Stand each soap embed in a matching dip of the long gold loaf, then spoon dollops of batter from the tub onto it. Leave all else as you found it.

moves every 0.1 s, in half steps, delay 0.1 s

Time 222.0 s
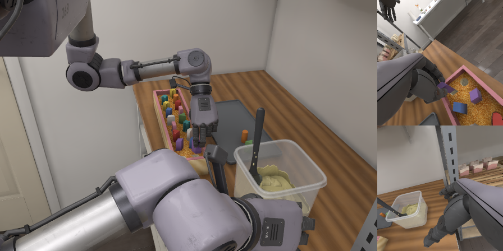C534 R534601339503568573599507489096t515488623i526605624m505606625r484606622l460602603e429577285 L515648446503600500492500600012t515467624i522439625m505441625r488458556l472461551e435599462

L500522500
L500518500
L500514500
L500512500
hold
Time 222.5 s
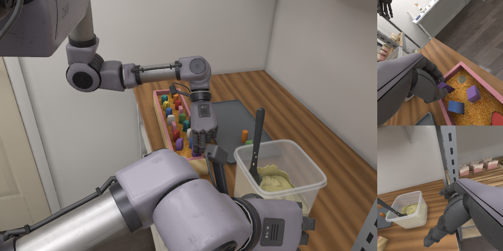C534 R534601339503568573599507489096t515488623i526605624m505606625r484606622l460602603e429577285 L515653446503600500492500600012t515467624i522439625m505441625r488458556l472461551e436599461

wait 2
L500500500
hold
Lt500494499i500503499m500503499
Lt499500500i500501500m500501500
L500502500t500501500i500499500m500499500
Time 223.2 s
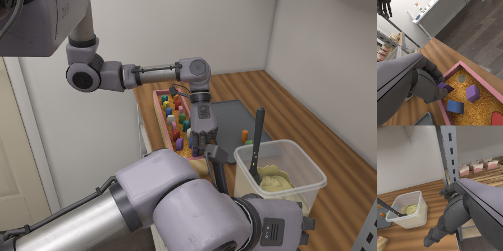C534 R534601339503568573599507489096t515488623i526605624m505606625r484606622l460602603e429577285 L515654446503600500491500600012t515467624i522439625m505441625r488458556l472461551e436599461

hold
Lt500500499i500498500m500499500
L500500500t500501500i500498500m500499500
Lt500505500i500495500m500494500
Lt500508500i501492500m500490499r500501505l500501504
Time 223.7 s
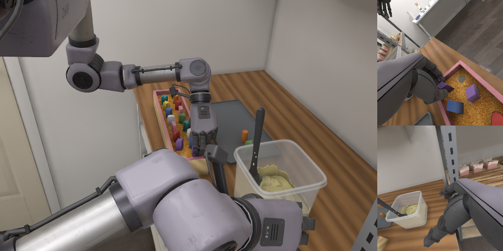C534 R534601339503568573599507489096t515488623i526605624m505606625r484606622l460602603e429577285 L515654446503600500491500600016t515469624i522437625m505439626r488458556l472461551e436599461

Lt500508500i501491500m500490500l501502505
Li500495500m500494500r500501505l500501506
Lr500501505l500501504
Lr500501504l500500503
hold
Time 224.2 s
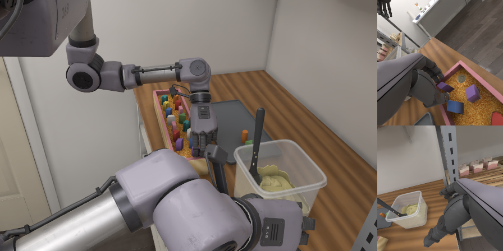C534 R534601339503568573599507489096t515488623i526605624m505606625r484606622l460602603e429577285 L515654446503600500491500600035t515478624i523428625m505428625r489459563l473462558e436599461

Lr500500501l500500501
Lr500500501
hold
L500498500
L500494500
L506482504
L515464513
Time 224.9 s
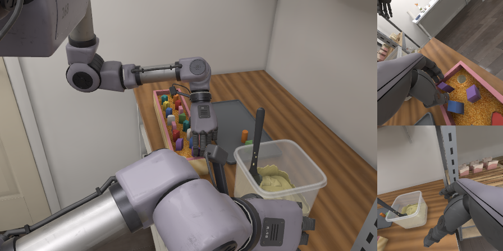C534 R534601339503568573599507489096t515488623i526605624m505606625r484606622l460602603e429577285 L515653446503600500491500600036t515478624i523428625m505428625r489460566l473463559e436599461

L538458532
L569470558500500502500
L596486579500498502500
L608494587500496502500
L610498590
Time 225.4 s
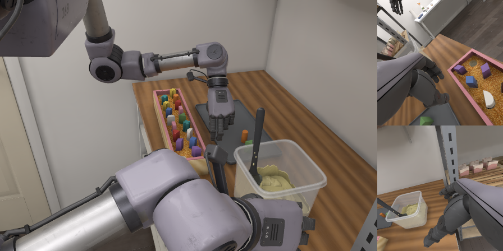C534 R534601339503568573599507489096t515488623i526605624m505606625r484606622l460602603e429577285 L530646459502600500491500600036t515478624i523428625m505428625r489460566l473463559e448598472

L612498592500498502500
L602512583
L587536570500498500500
L560556549502498500500
L529558523502498500500
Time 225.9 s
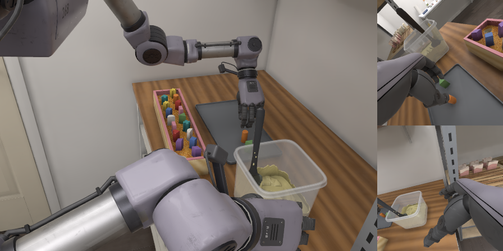C534 R534601339503568573599507489096t515488623i526605624m505606625r484606622l460602603e429578285 L556651480500600499489501599036t515478624i523428625m505428625r489460566l473463559e479587481

L506544504
L498524498
hold
hold
L498502500
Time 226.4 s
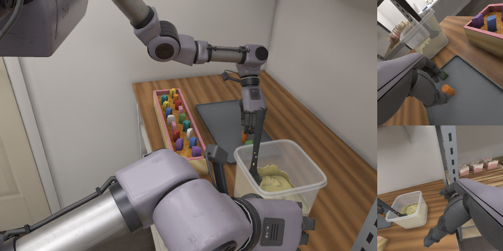C534 R534601339503568573599507489096t515488623i526605624m505606625r484606622l460602603e429577285 L558658481500600500488500599036t515478624i523428625m505428625r489460566l473463559e488583479

L500508500t500497500i500503500m500504500
L500520500t500495500i500504500m500505500
L500526500t500495500i500504500m500505500
L498524500t500496500i500504500m500505500
L500514502t500496500i500504500m500505500
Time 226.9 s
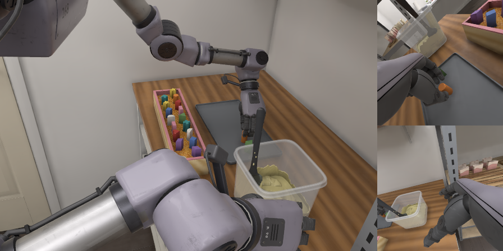C534 R534601339503568573599507489096t515488623i526605624m505606625r484606622l460602603e429577285 L557662481500600500488500599026t515473624i522432625m505433625r489460566l473463559e490582478

Lt500496500i500504500m500505500
Lt500496500i500504500m500505500
Lt500496500i500504500m500505500
Lt500501500i500504500m500500499
Li500504500m500500499
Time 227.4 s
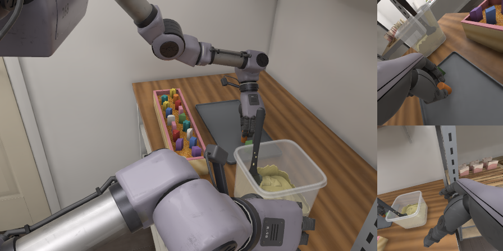C534 R534601339503568573599507489096t515488623i526605624m505606625r484606622l460602603e429577285 L558663481500600500488500599016t515470625i522438625m505439626r489460566l473463559e491582478

Li500505500
Lt500494499i500500499m500503500
L500488500t501489498i500501499m500504499r500500498l500500498
L500464500t501492498i500500499m500503499r500500497
L492436496i500503499r500500497l500500497
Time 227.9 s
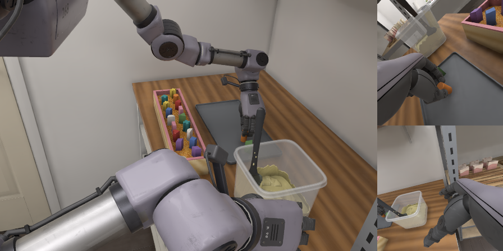C534 R534601339503568573599507489096t515488623i526605624m505606625r484606622l460602603e429577285 L558661481500600500488500599015t515469624i522439625m505439626r489460565l473463558e491582478

L477412485t500493498i500504499m500505498r500500497
L454406468500500500500t500491498i500505499r500500497l500500498
L424422448t501490498m500506498r500500497l500500498
L401448431t501489497i500505498m500506497r500500497l500500498
L390474424r500499497l500499498
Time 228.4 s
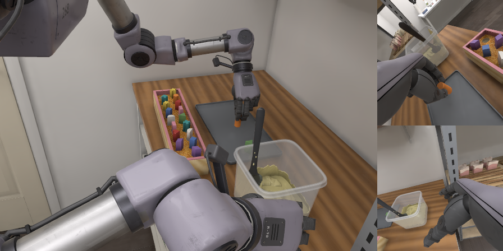C534 R534601339503568573599507489096t515488623i526605624m505606625r484606622l460602603e429577285 L546641474501600501488499599014t515468624i522440625m505439625r489460560l473463555e471590483

L386490420l500499498
L386500420r500499498l500499498
L388502420
L390502422
L401504431r500498499l500499499
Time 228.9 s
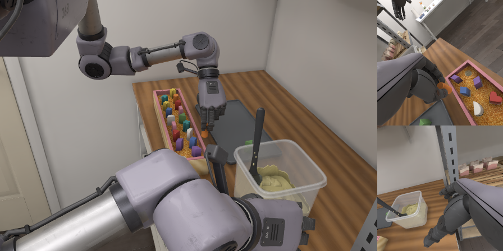C534 R534601339503568573599507489096t515488623i526605624m505606625r484606622l460602603e429577285 L517639454501600500488500599014t515468624i522440625m505440625r488458557l473461552e440597476

L424510448
L452514468t501490497l500499499
L477512485t500493498i500503499m500505498
hold
hold
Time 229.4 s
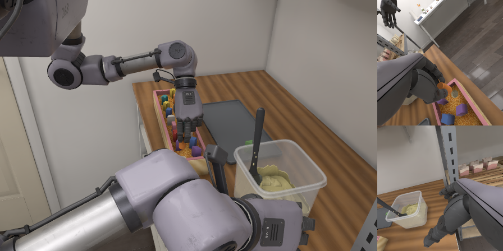C534 R534601339503568573599507489096t515488623i526605624m505606625r484606622l460602603e429577285 L503641444500600500488500599014t515469624i522440625m505440625r488457556l472460551e424597461

hold
hold
L500512498502500498500
L500524498506500498500
L498534496
L500536498502500498500
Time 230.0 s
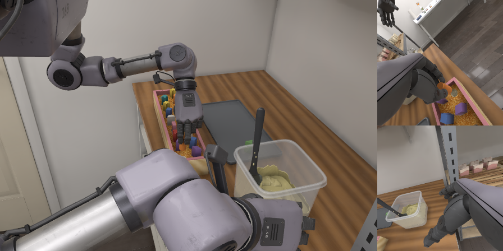C534 R534601339503568573599507489096t515488623i526605624m505606625r484606622l460602603e429577285 L503644444501600502488498599014t515469624i522440625m505440625r488457556l472460551e424597459

L500532500
L500526500
L500520500
L500518500
L500516500
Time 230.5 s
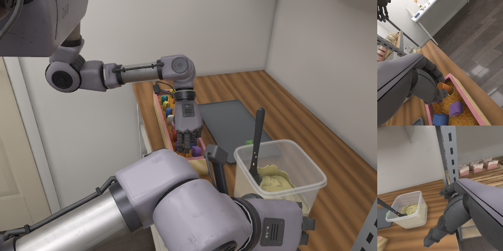C534 R534601339503568573599507489096t515488623i526605624m505606625r484606622l460602603e429577285 L503651444502600503488498599014t515469624i522440625m505440625r488457556l472460551e424598457

L502512500
L500506500
L500502500
hold
hold
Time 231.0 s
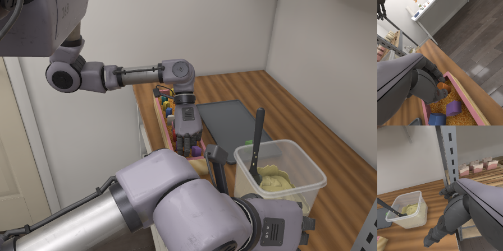C534 R534601339503568573599507489096t515488623i526605624m505606625r484606622l460602603e429577285 L503654444502600503488498599014t515469624i522440625m505440625r488457556l472460551e424598457

Lt500496499i500501500m500502499
L500500500t500499500i500501500m500501500
Lt500501500i500499500m500499500
hold
Lt500501500i500499500m500499500
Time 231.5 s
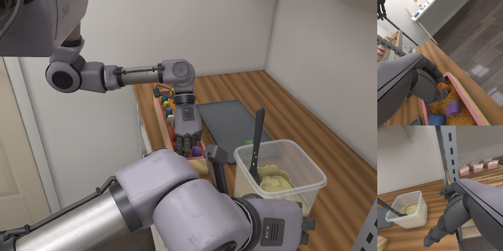C534 R534601339503568573599507489096t515488623i526605624m505606625r484606622l460602603e429577285 L503654444502600503488498599017t515470625i522439625m505438625r488457556l472460551e424598457

Lt500501500i500498500m500499500
Lt500505500i500495500m500495500
Lt500508500i501491500m500491500r500502504l500501504
Li501492500m500491500r500501505l500501505
Lm500495500r500501505l500501505
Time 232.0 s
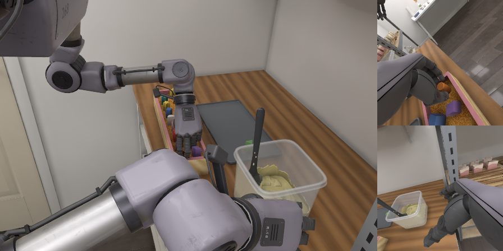C534 R534601339503568573599507489096t515488623i526605624m505606625r484606622l460602603e429577285 L503654444502600503488498599031t515477625i522431625m505431625r488458558l473461553e424598457

Lr500501505l500501504
Lr500501505l500501504
L500502500r500501504
Lr500501502
hold
